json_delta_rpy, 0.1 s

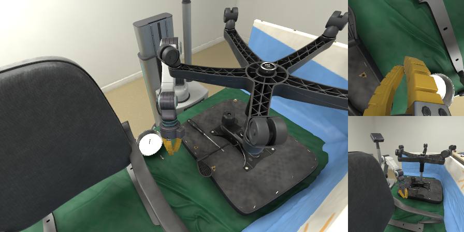R 474 -326 882, 27 -22 -94, -21 -96 16, 3. Camera 837 -494 1549, -59 33 -74, 56 82 -9

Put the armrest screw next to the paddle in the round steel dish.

{"arm": {"position": {"x": -22.2, "y": -5.3, "z": -2.6}, "rotation": {"roll": -0.3, "pitch": 0.1, "yaw": -1.3}, "grip": 0.00}}
